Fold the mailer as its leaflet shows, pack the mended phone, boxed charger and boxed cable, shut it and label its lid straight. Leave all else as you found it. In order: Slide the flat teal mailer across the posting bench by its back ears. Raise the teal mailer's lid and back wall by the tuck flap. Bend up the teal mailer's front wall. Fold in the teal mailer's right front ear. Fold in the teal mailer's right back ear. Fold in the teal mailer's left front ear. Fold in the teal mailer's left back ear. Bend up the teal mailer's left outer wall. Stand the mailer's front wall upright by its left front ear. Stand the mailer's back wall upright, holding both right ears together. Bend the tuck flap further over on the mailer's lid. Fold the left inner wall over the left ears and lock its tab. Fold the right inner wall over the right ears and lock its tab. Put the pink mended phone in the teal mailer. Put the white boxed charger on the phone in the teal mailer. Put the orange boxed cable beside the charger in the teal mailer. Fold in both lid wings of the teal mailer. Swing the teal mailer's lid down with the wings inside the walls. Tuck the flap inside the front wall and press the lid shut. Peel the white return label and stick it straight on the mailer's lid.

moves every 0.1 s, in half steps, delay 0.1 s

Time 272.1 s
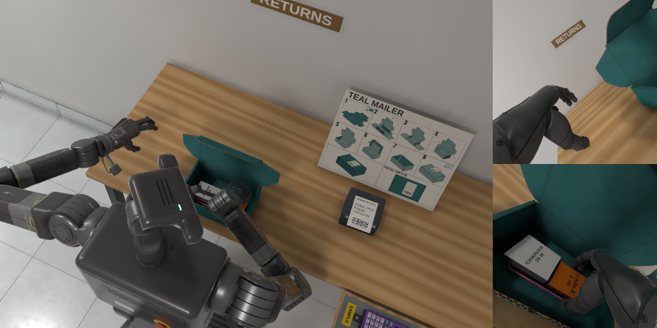C558 R510857432500600500541500591067t515506625i524588625m507588625r490539563l478540557e551832353 L437829476540582541443557442075t515498624i524408626m506408625r490460566l478461560e344785397

R498448492
R495430485r500501501l501500501
R493414480r500501501
R492410479r500501501
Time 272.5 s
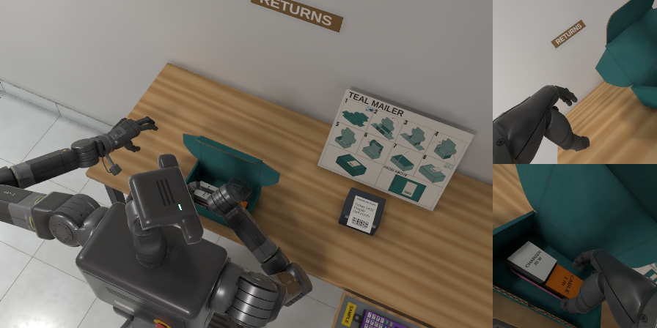C558 R509848430500600500541500591067t515506625i524588625m507588625r490539565l478539559e551831356 L437829476540582541443557442075t515498624i524408626m506408625r490460566l478461560e344785397

R495438485
hold
L503498499
hold
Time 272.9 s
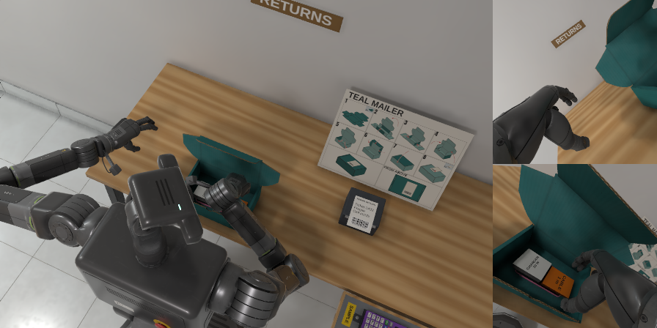C558 R508835427500600500541500591067t515506625i524588625m507588625r490540566l479539560e550829362 L437829476540582541443557442075t515498624i524408626m506408625r490460566l478461560e344785397

R503498499
B496501500
B486504500
B471508500
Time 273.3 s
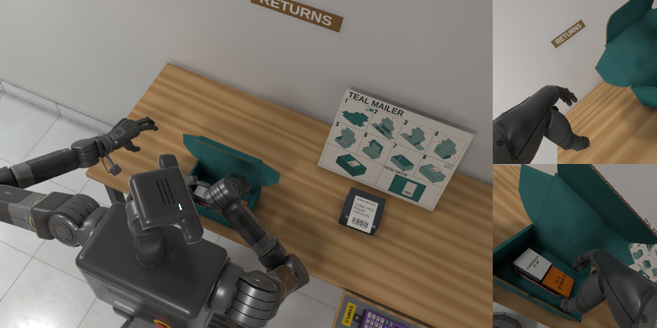C558 R508836427499600500541501591067t515506625i524588625m507588625r490540566l479539560e549829361 L437829476540582541442557441075t515498624i524408626m506408625r490460566l478461560e343785396

B458512500
B451514500
B449515500
B454513500
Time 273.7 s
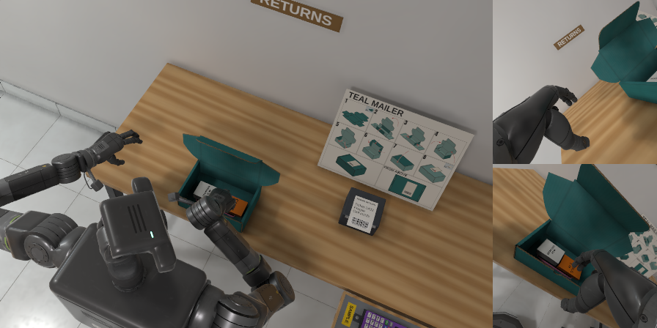C558 R495835411500600500541500591067t515506625i524588625m507588625r490540566l479539560e538829348 L424828460540582541443557442075t515498624i524408626m506408625r490460566l478461560e332785383

B463511500
B477507500
hold
hold
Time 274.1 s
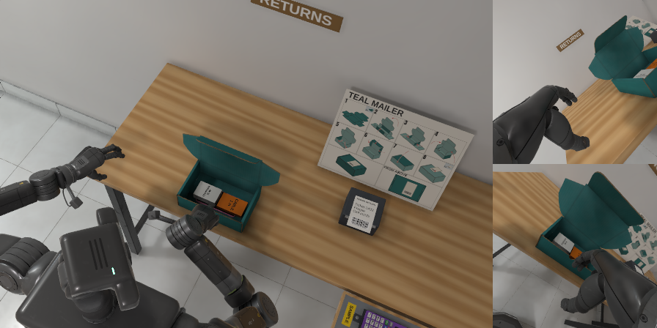C558 R485835400500600500541500591067t515506625i524588625m507588625r490540566l479539560e527829335 L414828448540582541443558442075t515498624i524408626m506408625r490460566l478461560e321785371

hold
hold
hold
hold
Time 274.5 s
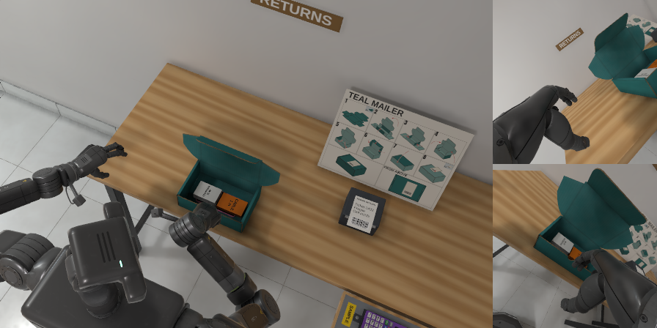C558 R486836401500600500541501591067t515506625i524588625m507588625r490540566l479539560e527829335 L415829450540582541442557441075t515498624i524408626m506408625r490460566l478461560e321785371

hold
hold
hold
R502498501
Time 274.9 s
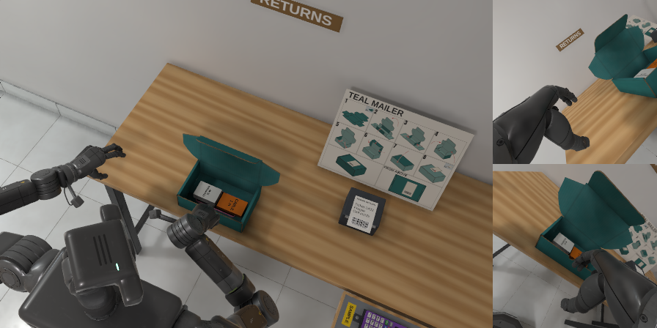C558 R486835401500600500541500591067t515506625i524588625m507588625r490540566l479539560e527829335 L415829449540582541443557442075t515498624i524408626m506408625r490460566l478461560e321785370

R500486500e476502490 L503486499e500494496
R501468498e454496480 L501468498e501482491
R501452498e444486477 L500450500e501468491
R503448499e444478481 L500446500e501462494
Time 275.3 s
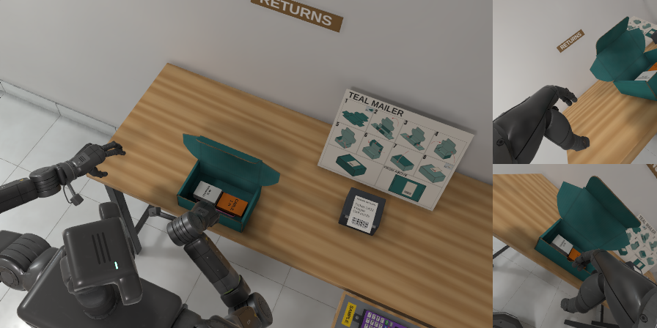C558 R486831401500600500541500591067t515506625i524588625m507588625r490540566l479539560e523829333 L415824449540582541442557442075t515498624i524408626m506408625r490460566l478461560e321784370

R503450499e446476482 L502448501e500462496
R503460499e448476479 L503458499e503468495
R502476501e448484474 L503474499e504482493
Re460496481 L503490499
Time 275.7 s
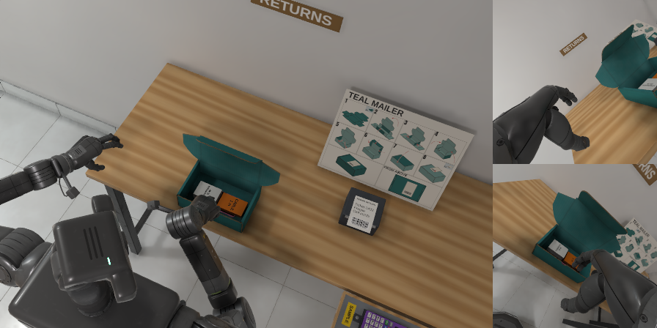C558 R486822401499600500541500591067t515506625i524588625m507588625r490540566l479539560e512824329 L415815449540582541442557442075t515498624i524408626m506408625r490460566l478461560e321776369

hold
hold
hold
hold
R546506504509494496500t500502500i500497500m500497500 L527498509505502499500t500497500i500501500m500503500
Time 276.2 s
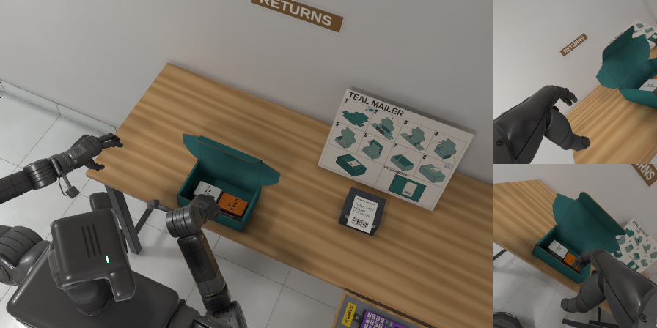C558 R486822401500600500541500591067t515506625i524588625m507588625r490540566l479539560e507823327 L415815449540582541443557442075t515498624i524408626m506408625r490460566l478461560e322776368

R592514510521488492500i500498500m500498500e584502443 L549496519511504497500t500495500i500504500m500505500
R617520513527486490500t500507500i499496500m500496499r500500498l500500498e607496424 L565494524515504495500
R619520514528486488500t500500499i500499500m500499500r500500501l500499500e599488417 L567496525516504496500t500496500i500504500m500504500
R616520512528486488500t500504500i500497500m500497500r500500499l500500499 L567496525516506496500i500504500
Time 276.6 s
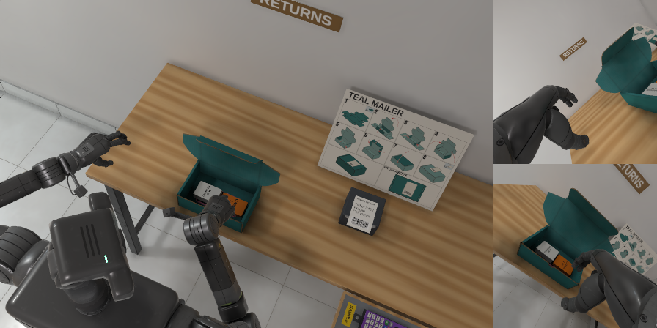C558 R500824403504599511535488593063t515508625i524586625m507586625r490540566l479539559e520824318 L422814453542579545443562446068t515494624i524411626m506412625r490460566l478461560e327783371

R613518513528484488500t500498500i500501500m500501500r500500501l500500501 L564496526515506495500t500496500i500501500m500502500
R607514516528484488500i500501500 L562496525515506495500t500499500i500501500
R597508520528484488500 L563496523515506495500t500497500m500502500
R582498527530484488500 L563496523515504495500t500501500i500501500m500500499
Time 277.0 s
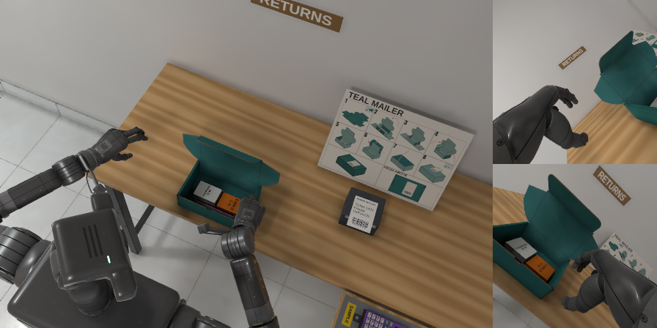C558 R522828407510595530523469592061t515509624i524585625m507585625r490540566l479539559e537819301 L435814458547572551443569455062t515491624i524414626m506415626r490460566l478461560e336794377

R563488535533484487500 L562496525515504495500m500499500
R545476542533482487500 L562496525515504495500m500499500
R533468547534482485500 L562496525516506496500
R527464548534482485500 L560498524515506495500
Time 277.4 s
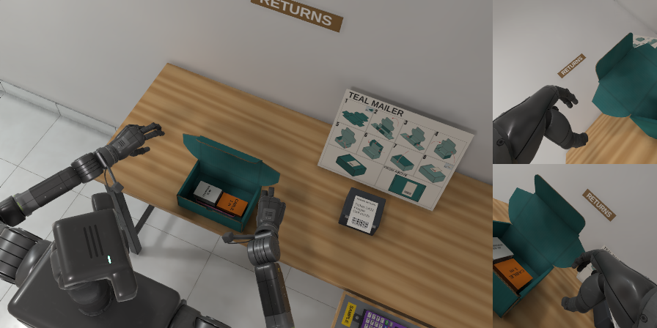C558 R536826414513585550509449585062t515508624i524585625m507586625r490540566l479539560e545814295 L448813463551565557444575465062t515492624i524415626m506414625r490460566l478461560e348802382

R527466548536482486500 L560498524515506495500
R527466548536482486500 L559496525514504496500
R527466548534482485500 L557496529514504496500
R527466553531482486500 L554496534509502496500
